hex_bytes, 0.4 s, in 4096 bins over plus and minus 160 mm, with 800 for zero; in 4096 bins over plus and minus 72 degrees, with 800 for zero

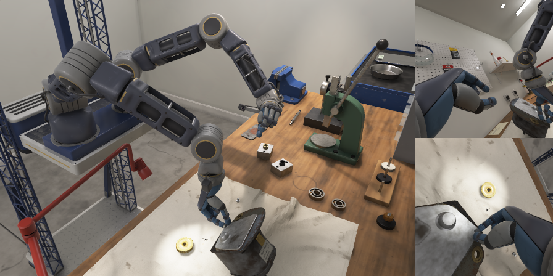R 37 619 580, 62 70 -35, -66 71 25, 0, tips 12 32 103, 13 51 105, 5 38 53, -8 35 48. L 144 471 774, -34 41 -84, -15 86 48, 6, tips 13 -26 104, 13 -53 105, 5 -36 62, -8 -34 55. Camera 704, -1 54 84, 100 1 0

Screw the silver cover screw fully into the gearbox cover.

8048037FF8007FF2DCFFF8008008007FD7F27FD8008008008008008008017FF803800800800EAA800800800800800800800800800800800800
